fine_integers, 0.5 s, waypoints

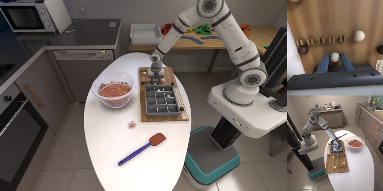R 386 -387 31, -1 0 -100, -92 40 1, 35. Base. Camera 818 307 688, -32 -65 -69, -90 44 1
38623,-38681,3145,17205,-26265,-105,3538,0,0,0

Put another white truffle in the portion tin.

38639,-38684,3121,17265,-26224,-76,2963,-8,0,-7
